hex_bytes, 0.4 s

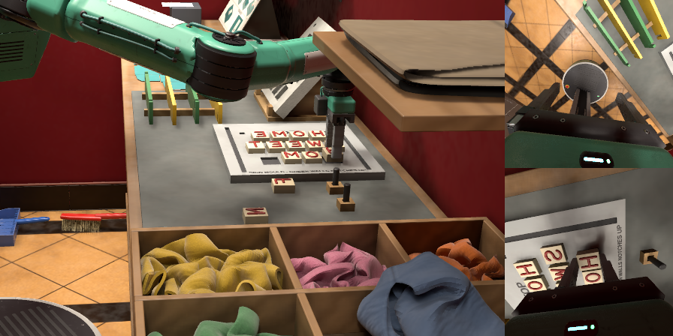R 194 584 1620, 0 100 0, 16 0 -99, 41. L -362 352 1947, 0 100 0, 73 0 -68, 110. Base. Camera 636, 1 37 93, 100 -4 0

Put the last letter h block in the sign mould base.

7FB805869800800800B7A800800800800800800000800800800
